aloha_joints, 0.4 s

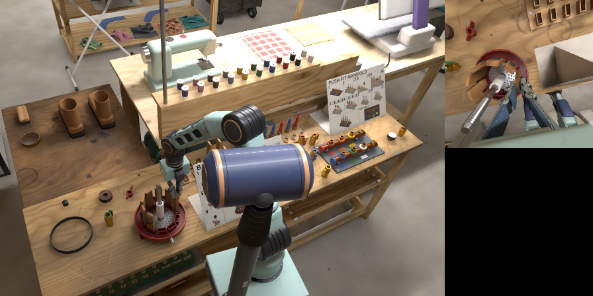R joints -12 26 15 115 -11 41 25, 423 182 179, 0 -1 -100, 17 -99 1, 11. Torso joints 376. Base. Camera -443 394 1378, 63 -28 -72, -33 -94 8
[-0.211, 0.448, 0.270, 2.004, -0.185, 0.720, 0.428, 0.08, 0.376, 0.000, 0.000, 0.000]

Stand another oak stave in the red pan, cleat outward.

[-0.221, 0.480, 0.259, 2.015, -0.199, 0.675, 0.441, 0.00, 0.377, 0.000, 0.000, 0.000]
